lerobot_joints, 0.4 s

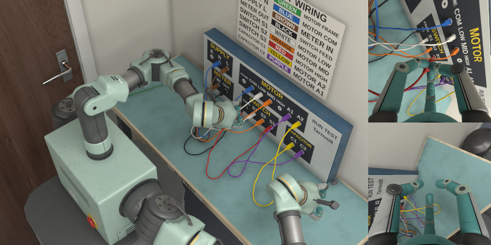R joints 61 75 -55 133 83 -95 -91, 486 -371 200, 64 -6 -77, -76 6 -64, 29, tips 0 -23 146, 20 12 146, -20 11 146. L joints 83 16 -89 118 88 -138 -25, 549 35 188, 75 12 -65, 64 11 76, 3, tips 0 5 141, 11 -3 143, -11 -3 143. Torso joints 393. Base. Camera -261 -752 1411, 40 54 -75, 78 -62 -3
{"right_j1.pos": 60.9, "right_j2.pos": 75.4, "right_j3.pos": -54.9, "right_j4.pos": 133.0, "right_j5.pos": 83.2, "right_j6.pos": -95.0, "right_j7.pos": -90.9, "right_grip.pos": 21, "right_thumb_x.pos": 0.0, "right_thumb_y.pos": -22.6, "right_thumb_z.pos": 146.2, "right_index_x.pos": 19.7, "right_index_y.pos": 11.5, "right_index_z.pos": 146.5, "right_middle_x.pos": -19.5, "right_middle_y.pos": 11.4, "right_middle_z.pos": 146.1, "left_j1.pos": 83.4, "left_j2.pos": 15.5, "left_j3.pos": -89.2, "left_j4.pos": 118.0, "left_j5.pos": 88.2, "left_j6.pos": -137.6, "left_j7.pos": -24.8, "left_grip.pos": 2, "left_thumb_x.pos": 0.0, "left_thumb_y.pos": 5.3, "left_thumb_z.pos": 141.0, "left_index_x.pos": 11.3, "left_index_y.pos": -2.9, "left_index_z.pos": 143.1, "left_middle_x.pos": -11.0, "left_middle_y.pos": -2.8, "left_middle_z.pos": 143.2, "t1.pos": 393.1, "forward.pos": 0.0, "left.pos": 0.0, "turn_left.pos": 0.0}

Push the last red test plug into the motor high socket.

{"right_j1.pos": 60.8, "right_j2.pos": 75.4, "right_j3.pos": -54.9, "right_j4.pos": 133.0, "right_j5.pos": 83.0, "right_j6.pos": -94.9, "right_j7.pos": -90.9, "right_grip.pos": 21, "right_thumb_x.pos": 0.0, "right_thumb_y.pos": -22.8, "right_thumb_z.pos": 146.3, "right_index_x.pos": 19.7, "right_index_y.pos": 11.6, "right_index_z.pos": 146.4, "right_middle_x.pos": -18.9, "right_middle_y.pos": 11.2, "right_middle_z.pos": 146.2, "left_j1.pos": 78.2, "left_j2.pos": 9.1, "left_j3.pos": -83.6, "left_j4.pos": 100.5, "left_j5.pos": 62.6, "left_j6.pos": -114.9, "left_j7.pos": -57.1, "left_grip.pos": 16, "left_thumb_x.pos": 0.0, "left_thumb_y.pos": -5.7, "left_thumb_z.pos": 134.0, "left_index_x.pos": -24.7, "left_index_y.pos": 9.1, "left_index_z.pos": 112.1, "left_middle_x.pos": 25.0, "left_middle_y.pos": 9.2, "left_middle_z.pos": 112.2, "t1.pos": 393.9, "forward.pos": 0.1, "left.pos": 0.0, "turn_left.pos": 0.0}
